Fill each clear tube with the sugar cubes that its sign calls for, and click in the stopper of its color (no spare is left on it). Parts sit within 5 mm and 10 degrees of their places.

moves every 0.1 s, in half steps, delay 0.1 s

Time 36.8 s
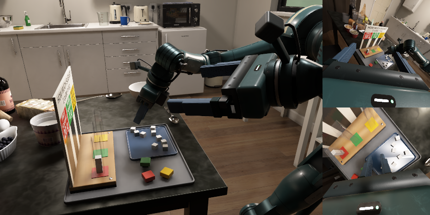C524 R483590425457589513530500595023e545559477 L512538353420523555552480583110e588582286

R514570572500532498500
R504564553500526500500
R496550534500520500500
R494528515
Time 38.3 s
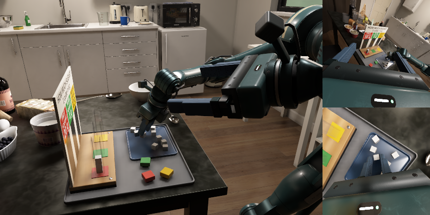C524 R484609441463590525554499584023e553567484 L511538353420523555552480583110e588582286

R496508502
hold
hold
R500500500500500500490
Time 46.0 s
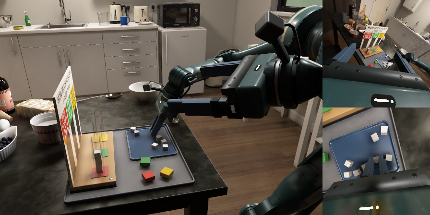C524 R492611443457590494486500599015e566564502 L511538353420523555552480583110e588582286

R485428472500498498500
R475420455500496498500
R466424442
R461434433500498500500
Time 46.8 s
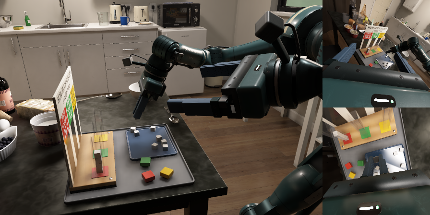C524 R479584422458591493483499598015e547557482 L511538353420523555552480583110e588582286

R449468416500496500500
R447474416
R445484416500496502500
R444492418
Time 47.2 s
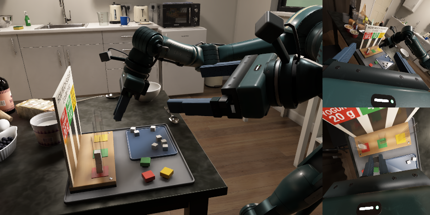C524 R468577403459591493481499598015e538550462 L511538353420523555552480583110e588582286

R455504435
R466512456498498502500
R480512480
R490508495
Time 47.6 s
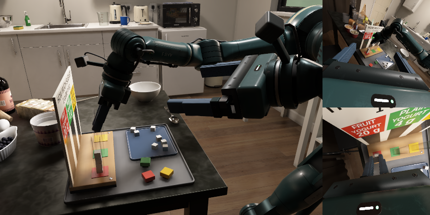C524 R459577389458591491479500598015e535544444 L511538353420523555552480583110e588582286

hold
R498504500
hold
hold
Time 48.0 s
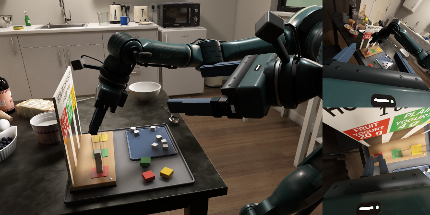C524 R457578388458590491479500598015e535544443 L511537353420523555552480583110e588582286

hold
R502508500
R504518500
R502518500
R500512500
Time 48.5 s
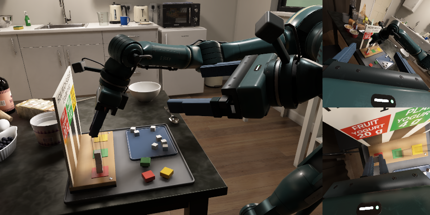C524 R458580388458590491478500598015e535545443 L511538353420523555552480583110e588582286

hold
R500504500502500500508
hold
R500500500
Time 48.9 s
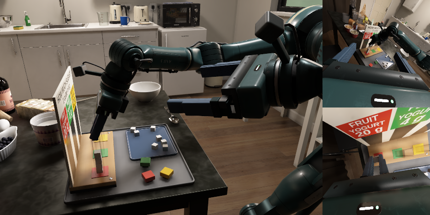C524 R458582388458590491479500598017e535546443 L511538353420523555552480583110e588582286

hold
R504498502
R521488514500504500500
R539480530500508500500
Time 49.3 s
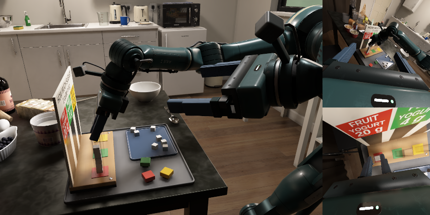C524 R458582388458590491478499598023e535546443 L511538353420523555552480583110e588582286

R555482554498510500500
R564492575498512498500
R565504585500514498500
R563512589500514498500
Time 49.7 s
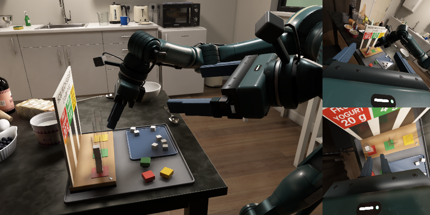C524 R469579399457590494486500599023e537550460 L511538353420523555552480583110e588582286

R561520591500514498500
R557526593502514500500
R553532592502512500500
R551536592500512498500
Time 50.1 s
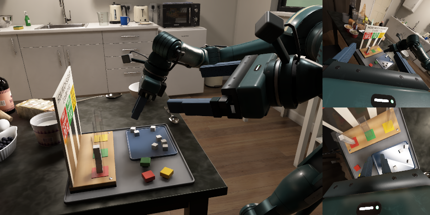C524 R482582419457590499496499600023e545556480 L511538353420523555552480583110e588582286

R547542591500514498500
R541548589500514500500
R531560584500514500500
R522566577500512498500
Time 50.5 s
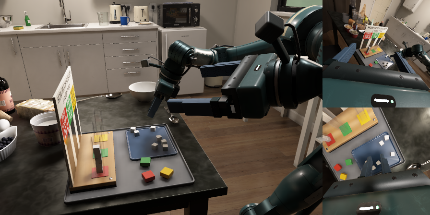C524 R492591439457590503506499600023e558559497 L511538353420523555552480583110e588582286

R508562555500510498500
R497550532502508500500
R493530513
R496514504500502500500
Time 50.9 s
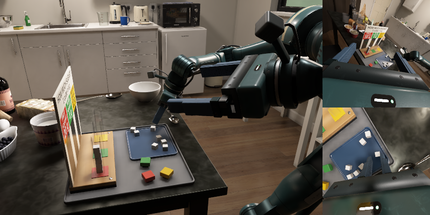C524 R495604451458590507514499599023e567561504 L511537353420523555552480583110e588582286

R498504500
hold
hold
R492514501500502500500
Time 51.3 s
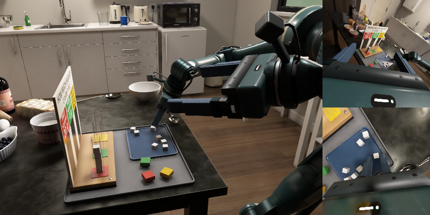C524 R494606452458590507515499599023e567561504 L511537353420523555552480583110e588582286

R484528502500504500500
R486528501500504498500
R492518501
hold
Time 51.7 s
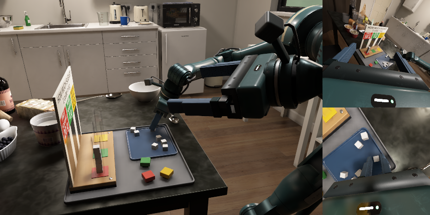C524 R492610452458590508517499599023e566563502 L511538353420523555552480583110e588582286

hold
R500500498500500500490
hold
R500500500
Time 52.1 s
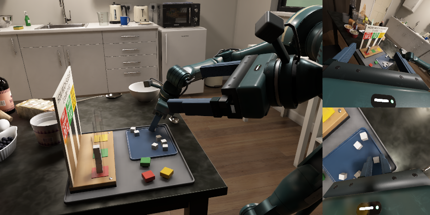C524 R491612452458591508517499599023e566564502 L511537353420523555552480583110e588582286

hold
R498494500
R496472496500496500500
R493446489500492502500
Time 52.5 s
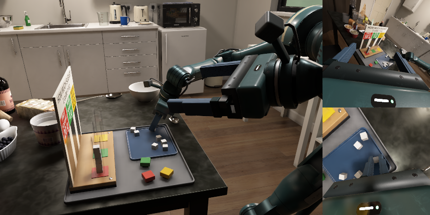C524 R491611452459591508517499599015e566563502 L511538353420523555552480583110e588582286

R480424476500488500500
R468414462500486500500
R455418447500484500500
R446426440500484500500
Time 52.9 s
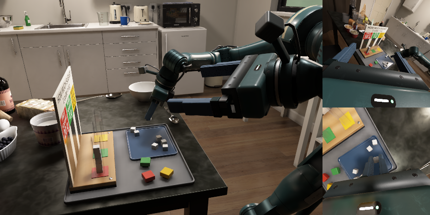C524 R487596447457590505509499600015e560559499 L511538353420523555552480583110e588582286

R441438433500482500500
R437446429500482500500
R434456425498484500500
R432462422498484500500
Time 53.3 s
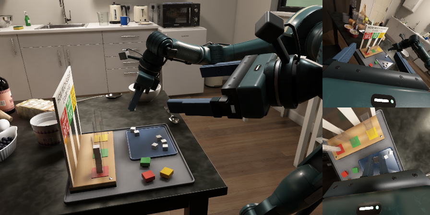C524 R474582432458591499495499600015e547554485 L511538353420523555552480583110e588582286

R430474422500484502500
R429484426500484502500
R440500441500486502500
R456512461500490502500
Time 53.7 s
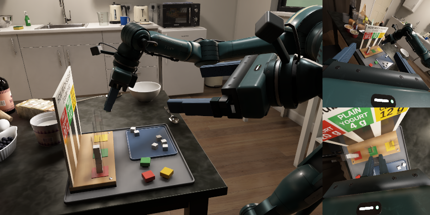C524 R461576417458591494485500599015e538547465 L511537353420523555552480583110e588582286

R476514481
R490510495500498502500
hold
R498504502
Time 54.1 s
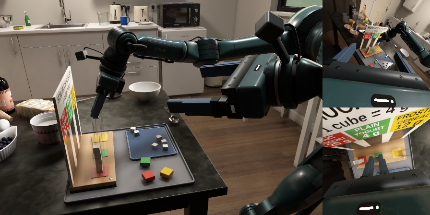C524 R453578410458591491478500598015e536545457 L511537353420523555552480583110e588582286

hold
hold
hold
R500510500
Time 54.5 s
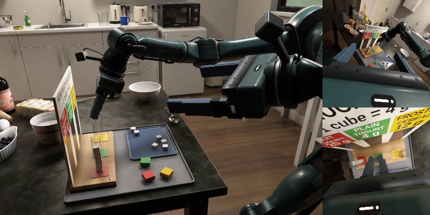C524 R453578410458590491478499598015e536545457 L511538353420523555552480583110e588582286

R500518500
R500518500
R500512500
R500508500
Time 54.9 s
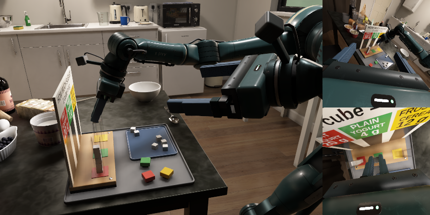C524 R453581410458590491478500598015e536547457 L511538353420523555552480583110e588582286

R500504500500500500508
hold
hold
hold
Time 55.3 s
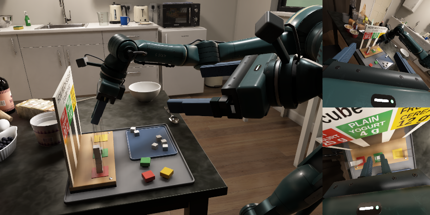C524 R453582410458590491478500598023e536547457 L511538353420523555552480583110e588582286

R504498502
R521488508
R542478517500496500500
R567482527500494500500
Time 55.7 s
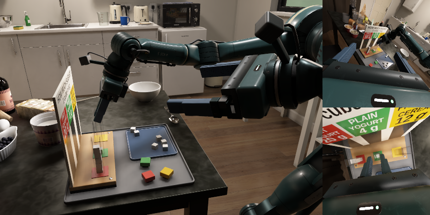C524 R456580411458590491478499598023e537547460 L511538353420523555552480583110e588582286

R585494537500494498500
R590508544500492498500
R588518546500492498500
R585528547500492498500
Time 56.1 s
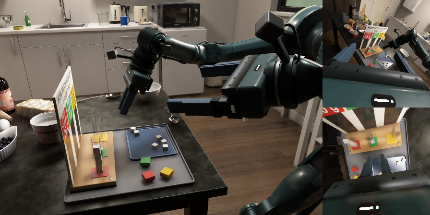C524 R474580420459590489472499596023e543552477 L511537353420523555552480583110e588582286

R583536547500492498500
R580546545500492498500
R574556542500492498500
R562568539500492498500
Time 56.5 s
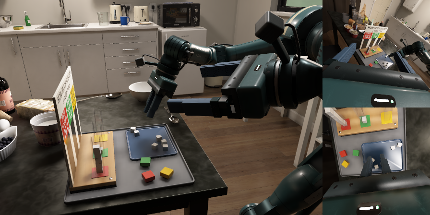C524 R492588430460591486467499594023e555557494 L511538353420523555552480583110e588582286

R547578531500492500500
R524570519500494500500
R505554507500496498500
R496532500
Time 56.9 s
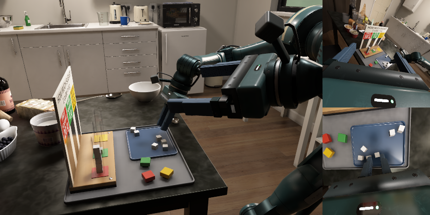C524 R500603435461591484462500593023e566560504 L512537353420523555552480583110e588582286

R496514498
hold
R498502500
hold
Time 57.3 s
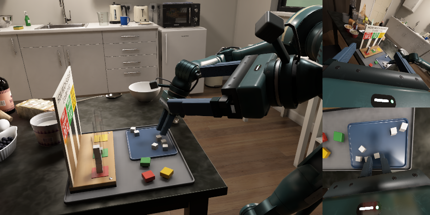C524 R499606435461591484462500592023e567562503 L511537353420523555552480583110e588582286

R500500500
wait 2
R494514499500498500500
R488526497500496500500
R488526495
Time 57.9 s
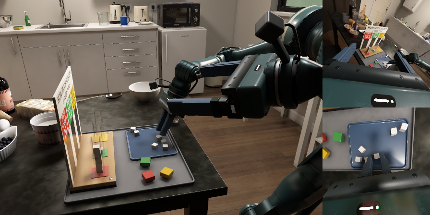C524 R499607435461591484462500592023e566562503 L511537353420523555552480583110e588582286

R492518497
hold
hold
R500500500500500500490
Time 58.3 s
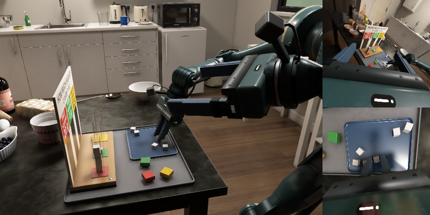C524 R497612434462591484460500592023e566564501 L511538353420523555552480583110e588582286

hold
hold
hold
R500494500
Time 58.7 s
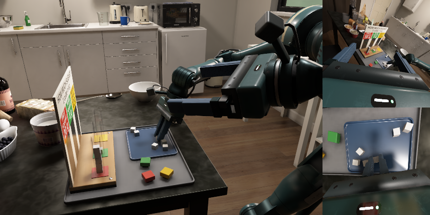C524 R497612434462591484460500592015e566564501 L511537353420523555552480583110e588582286

R496474500
R490450499500504502500
R478428500500506500500
R462416498500508500500
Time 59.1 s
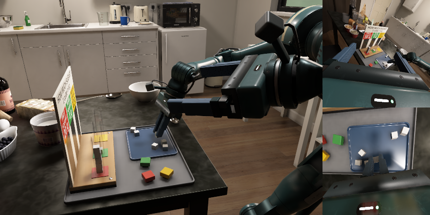C524 R496606434461591484461500592015e565562501 L511538353420523555552480583110e588582286

R446418498500508500500
R434426499500508500500
R424436498500508500500
R420446497500508500500
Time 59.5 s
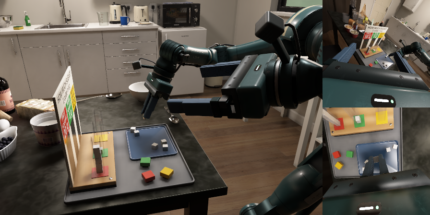C524 R485589434460591486467500594015e556557495 L511538353420523555552480583110e588582286

R414454497500510502500
R410460498500510502500
R406472496500508502500
R406484496500508502500
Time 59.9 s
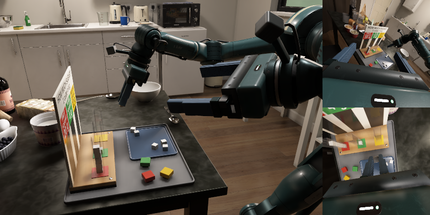C524 R466578433460591489473500596015e545551483 L511538353420523555552480583110e588582286

R424500498502508502500
R448512498502506502500
R470514499
R488510501
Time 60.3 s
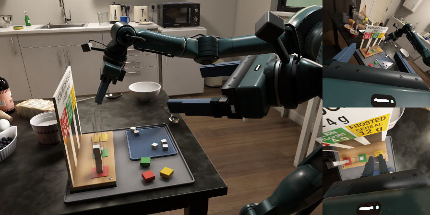C524 R450577432459591491478500598015e538545469 L511538353420523555552480583110e588582286

hold
hold
R498502500
hold
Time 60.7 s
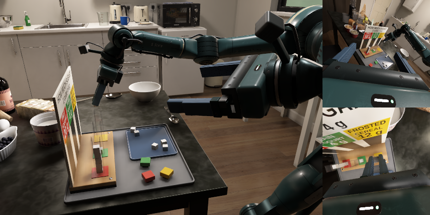C524 R448578432458590491478499598015e538545468 L511537353420523555552480583110e588582286

R500500500
hold
R500502500
R500510498
R502518498498500498500
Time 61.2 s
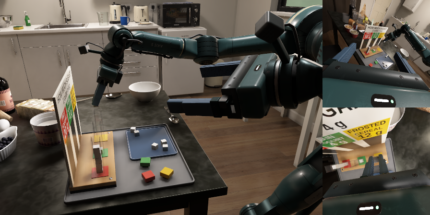C524 R448578432458590491478499598015e538545468 L511538353420523555552480583110e588582286

R502518500
R500512500
R500506500
R500502500500500500508
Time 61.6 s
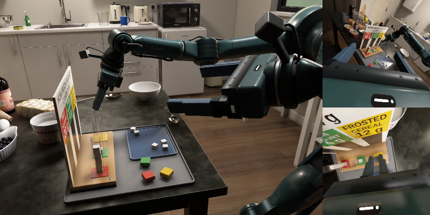C524 R448582432459591491478500598015e538546468 L511538353420523555552480583110e588582286

hold
hold
hold
R502498500500502500500
